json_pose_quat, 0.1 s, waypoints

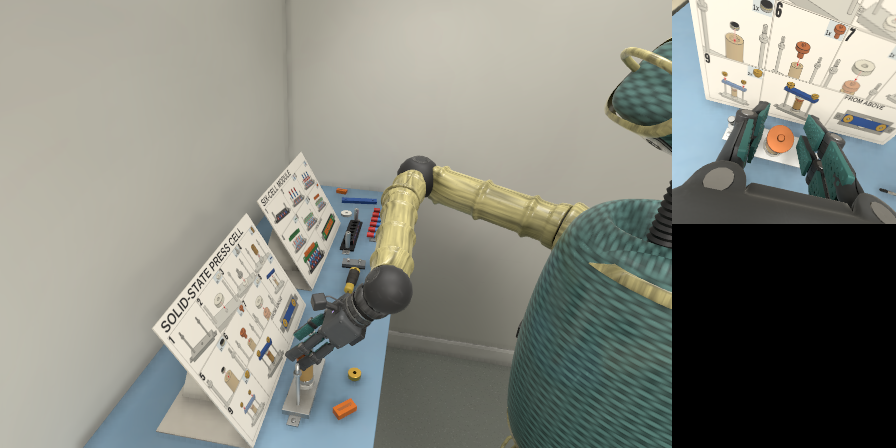R 524 298 113, 58 33 -74, 49 -87 0, 47. Base. Camera 79 753 737, 56 -68 -47, -76 -65 3
{"arm": {"position": [0.524, 0.298, 0.113], "rotation": [0.092, -0.903, -0.236, -0.347], "gripper": 0.047}, "base": [0.000, 0.000, 0.000]}

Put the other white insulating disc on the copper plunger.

{"arm": {"position": [0.505, 0.272, 0.145]}}
